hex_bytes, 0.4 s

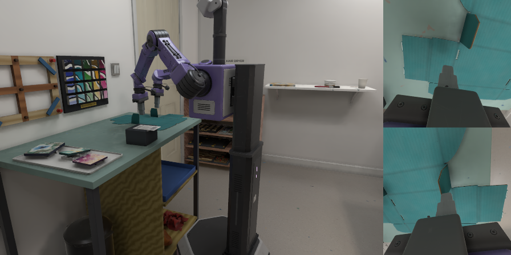R -245 301 1726, -6 99 -13, 41 15 90, 0. L -300 296 1472, 3 100 8, 42 -9 91, 0. Base. Camera 383, 0 26 97, 100 0 0

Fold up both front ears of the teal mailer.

4319C77D873180B803FFF55D6E4823877802800FFF800800800
